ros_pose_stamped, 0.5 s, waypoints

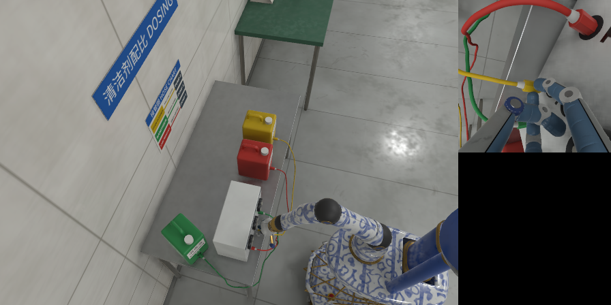R 561 16 862, 41 -5 -91, 90 -11 41, 18, tips 0 28 101, 11 1 148, -11 3 149. Base. Camera 437 564 2559, 21 -49 -85, -95 -29 -8
pose: {position: {x: 0.5607, y: 0.0159, z: 0.8620}, orientation: {x: 0.732, y: 0.648, z: 0.140, w: 0.158}}
gripper: {position: 0.0179}
thumb: {thumb_x: 0.0000, thumb_y: 0.0281, thumb_z: 0.1005}
index: {index_x: 0.0113, index_y: 0.0008, index_z: 0.1483}
middle: {middle_x: -0.0110, middle_y: 0.0034, middle_z: 0.1487}
base: {forward: 0.0000, left: 0.0000, turn_left: 0.000}

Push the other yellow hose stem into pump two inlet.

pose: {position: {x: 0.5607, y: 0.0159, z: 0.8600}, orientation: {x: 0.731, y: 0.649, z: 0.135, w: 0.164}}
gripper: {position: 0.0336}
thumb: {thumb_x: 0.0000, thumb_y: 0.0282, thumb_z: 0.1020}
index: {index_x: 0.0223, index_y: 0.0073, index_z: 0.1484}
middle: {middle_x: -0.0221, middle_y: 0.0099, middle_z: 0.1488}
base: {forward: -0.0003, left: 0.0000, turn_left: 0.000}
